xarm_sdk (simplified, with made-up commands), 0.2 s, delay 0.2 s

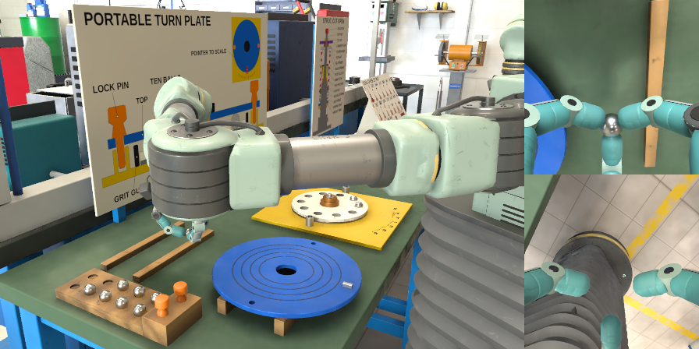R 342 -313 169, 0 0 -100, -83 -56 0, 40, tips 0 -28 133, 24 14 133, -24 13 133. L 410 481 62, 0 0 -100, 56 83 0, 14, tips 0 15 132, 13 -7 132, -14 -8 131. Base. Camera -299 743 424, 82 -48 -31, -50 -87 1
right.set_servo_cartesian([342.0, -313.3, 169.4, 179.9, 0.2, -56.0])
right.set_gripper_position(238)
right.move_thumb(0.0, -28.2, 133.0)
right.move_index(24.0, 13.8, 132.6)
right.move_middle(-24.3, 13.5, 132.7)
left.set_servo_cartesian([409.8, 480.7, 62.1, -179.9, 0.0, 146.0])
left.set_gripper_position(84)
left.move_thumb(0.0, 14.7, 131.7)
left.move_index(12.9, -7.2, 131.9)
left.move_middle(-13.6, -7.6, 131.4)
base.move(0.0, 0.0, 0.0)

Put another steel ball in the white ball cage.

right.set_servo_cartesian([342.2, -313.4, 169.4, 180.0, 0.3, -56.0])
right.set_gripper_position(237)
right.move_thumb(0.0, -28.8, 132.3)
right.move_index(24.2, 14.0, 132.7)
right.move_middle(-24.5, 13.6, 132.8)
left.set_servo_cartesian([413.3, 358.1, 62.2, -179.5, 0.4, 140.6])
left.set_gripper_position(0)
left.move_thumb(0.0, 10.8, 129.5)
left.move_index(7.0, -4.2, 128.5)
left.move_middle(-8.3, -4.2, 127.6)
base.move(0.0, -0.1, 0.0)
